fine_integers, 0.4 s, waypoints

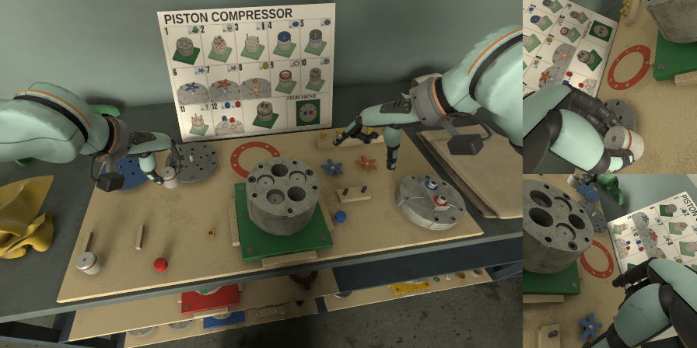R 500 -187 153, 0 0 -100, 59 80 0, 61, tips 13 -10 103, 13 89 104, 6 36 62. L 500 170 102, 0 0 -100, -80 60 0, 22, tips 12 -20 105, 19 -55 106, 3 -54 105. Base. Head -1 37. Camera 206 -1 460, 63 -1 -78, -2 -100 0
49968,-18676,15291,9816,29826,36,6055,1261,-1047,10325,1296,8914,10379,562,3623,6249,49964,17002,10217,-14075,28067,-10,2199,1236,-1994,10455,1882,-5467,10572,311,-5439,10519,0,0,0,-167,6456

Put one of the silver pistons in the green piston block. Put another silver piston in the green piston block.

49959,-18736,15345,9940,29837,44,6099,1263,-1083,10335,1245,8920,10437,565,3621,6237,49604,11421,18023,-13990,28175,70,792,1630,-4784,9458,1682,-3467,9772,416,-4663,10202,66,-101,1,-172,6455
